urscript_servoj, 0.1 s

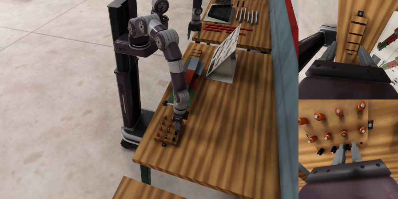R joints 41 65 17 73 0 25 -41, 405 -490 926, 0 0 -100, 0 100 0, 23. L joints 33 25 32 118 -2 5 -121, 295 339 1034, -1 0 -100, 100 0 -1, 68. Torso joints 899. Base. Camera 553 -1271 1855, -28 68 -68, 93 36 -2
servoj([0.7203, 1.1304, 0.2917, 1.2697, 0.0063, 0.4432, -0.7231]) # right
rq_move(193) # right
servoj([0.5715, 0.4411, 0.5502, 2.0606, -0.0298, 0.0922, -2.1150]) # left
rq_move(71) # left
set_torso([0.899])
set_base([0.000, 0.000, 0.0000])

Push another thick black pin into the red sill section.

servoj([0.7224, 1.1298, 0.2958, 1.2717, 0.0077, 0.4304, -0.7265]) # right
rq_move(255) # right
